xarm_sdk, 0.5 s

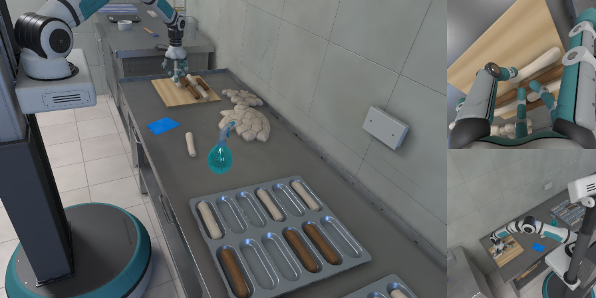R 586 427 832, 0 -1 -100, 100 2 0, 32, tips 0 -24 147, 109 -35 133, 14 19 147, -14 19 146, -113 -37 129. Base. Camera 124 -1034 1467, 38 72 -58, 91 -42 8
arm.set_servo_cartesian([585.7, 426.8, 832.0, -179.7, 0.8, 90.9])
arm.set_gripper_position(171)
arm.move_thumb(0.0, -24.0, 146.6)
arm.move_index(109.2, -35.2, 132.6)
arm.move_middle(14.2, 19.1, 146.9)
arm.move_ring(-13.9, 19.4, 146.4)
arm.move_little(-112.8, -36.8, 129.2)
base.move(0.0, 0.0, 0.0)

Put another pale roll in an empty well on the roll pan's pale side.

arm.set_servo_cartesian([596.2, 452.9, 812.9, -180.0, 0.3, 90.9])
arm.set_gripper_position(172)
arm.move_thumb(0.0, -24.1, 146.6)
arm.move_index(113.0, -36.4, 128.8)
arm.move_middle(14.2, 19.0, 146.9)
arm.move_ring(-13.9, 19.6, 146.3)
arm.move_little(-112.4, -36.9, 129.3)
